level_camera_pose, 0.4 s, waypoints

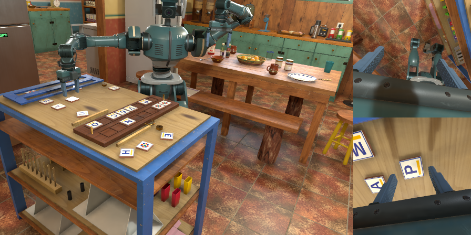R -508 499 1258, 1 100 0, 50 0 87, 66. L 244 247 1474, 0 100 0, -98 0 -20, 110. Base. Camera 557, 3 43 90, 100 -7 0
R373625565501600500550500587066 L561562618500600500402500480110 B500500500

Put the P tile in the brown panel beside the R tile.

R373631564
